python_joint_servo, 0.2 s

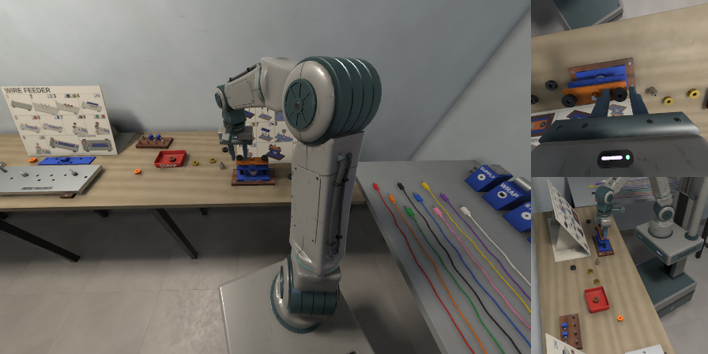R joints 22 15 34 102 -10 65 -144, 515 45 118, 0 0 -100, 37 93 0, 35. Torso joints 344. Camera -1 124 556, 64 -23 -73, -33 -94 0
arm.servo_j([0.389, 0.267, 0.586, 1.779, -0.166, 1.143, -2.508])
arm.gripper.move(0.035)
torso.move(0.344)

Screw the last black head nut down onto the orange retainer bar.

arm.servo_j([0.388, 0.268, 0.586, 1.779, -0.166, 1.143, -2.507])
arm.gripper.move(0.000)
